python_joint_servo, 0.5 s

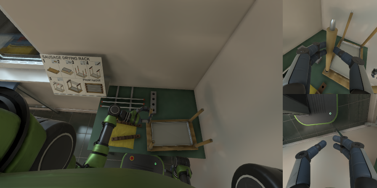R joints 0 -30 78 0 -84 0, 104 -220 750, 7 0 -100, 100 0 7, 16, tips 0 -18 145, 12 16 146, -12 16 146. L joints 1 -19 103 73 -94 7, 406 20 1060, 57 -73 -36, -79 -61 -2, 13, tips 0 16 144, 12 -15 146, -12 -14 146. Torso joints 836. Base. Camera 96 13 1825, 49 10 -86, 20 -98 0
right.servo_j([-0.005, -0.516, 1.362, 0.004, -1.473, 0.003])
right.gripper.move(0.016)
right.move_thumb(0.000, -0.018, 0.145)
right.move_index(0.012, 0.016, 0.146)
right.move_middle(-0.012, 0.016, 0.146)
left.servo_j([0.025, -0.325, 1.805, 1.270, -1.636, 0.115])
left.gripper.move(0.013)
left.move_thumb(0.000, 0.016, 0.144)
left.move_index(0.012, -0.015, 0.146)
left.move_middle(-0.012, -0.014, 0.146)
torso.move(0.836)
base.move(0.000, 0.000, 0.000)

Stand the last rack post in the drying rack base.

right.move_index(0.012, 0.015, 0.146)
right.move_middle(-0.012, 0.015, 0.146)
left.servo_j([0.035, -0.318, 1.773, 1.267, -1.639, 0.089])
left.gripper.move(0.000)
left.move_thumb(0.000, -0.006, 0.134)
left.move_index(0.012, 0.005, 0.138)
left.move_middle(-0.012, 0.005, 0.138)
